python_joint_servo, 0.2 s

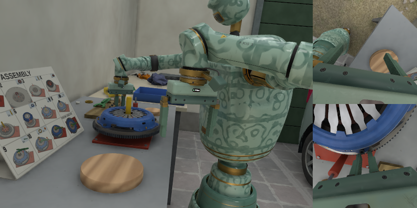R joints 83 50 -79 105 115 -111 -9, 488 -242 83, 0 1 -100, 99 16 0, 17. L joints 117 81 -98 126 137 -118 -3, 375 363 191, 1 1 -100, 100 3 1, 110. Torso joints 286. Base. Camera 588 903 386, -23 -95 -23, -97 21 9
right.servo_j([1.456, 0.864, -1.385, 1.831, 2.015, -1.929, -0.153])
right.gripper.move(0.017)
left.servo_j([2.043, 1.419, -1.718, 2.207, 2.384, -2.054, -0.057])
left.gripper.move(0.110)
torso.move(0.286)
base.move(0.000, 0.000, 0.000)

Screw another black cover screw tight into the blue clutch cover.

right.servo_j([1.460, 0.848, -1.393, 1.853, 2.009, -1.924, -0.115])
right.gripper.move(0.015)
left.servo_j([2.042, 1.418, -1.718, 2.203, 2.382, -2.053, -0.062])
